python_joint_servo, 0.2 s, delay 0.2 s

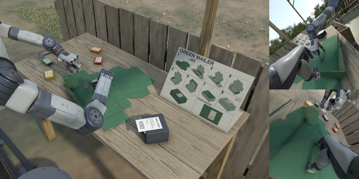R joints 41 16 -59 77 66 -60 -44, 514 33 15, 2 1 -100, 9 100 1, 59, tips 13 -6 123, 12 93 124, 6 44 73, -10 41 65, -21 39 59. L joints 37 67 -66 109 -59 25 113, 459 176 115, 17 -37 -91, -37 83 -41, 18, tips 17 -24 106, 17 -70 107, 6 -43 75, -10 -40 66, -21 -39 59. Torso joints 768. Base. Camera 28 -958 956, 46 61 -64, 80 -61 -1
right.servo_j([0.709, 0.277, -1.023, 1.347, 1.149, -1.050, -0.764])
right.gripper.move(0.059)
right.move_thumb(0.013, -0.006, 0.123)
right.move_index(0.012, 0.093, 0.124)
right.move_middle(0.006, 0.044, 0.073)
right.move_ring(-0.010, 0.041, 0.065)
right.move_little(-0.021, 0.039, 0.059)
left.servo_j([0.654, 1.164, -1.157, 1.898, -1.038, 0.433, 1.970])
left.gripper.move(0.018)
left.move_thumb(0.017, -0.024, 0.106)
left.move_index(0.017, -0.070, 0.107)
left.move_middle(0.006, -0.043, 0.075)
left.move_ring(-0.010, -0.040, 0.066)
left.move_little(-0.021, -0.039, 0.059)
torso.move(0.768)
base.move(0.000, 0.000, 0.000)

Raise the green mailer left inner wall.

right.servo_j([0.687, 0.266, -1.029, 1.282, 1.169, -1.027, -0.822])
right.gripper.move(0.044)
right.move_thumb(0.015, 0.000, 0.125)
right.move_index(0.015, 0.093, 0.125)
right.move_middle(0.006, 0.044, 0.072)
right.move_ring(-0.010, 0.041, 0.064)
left.servo_j([0.731, 1.145, -1.152, 1.724, -1.036, 0.672, 1.910])
left.move_ring(-0.010, -0.040, 0.067)
torso.move(0.766)
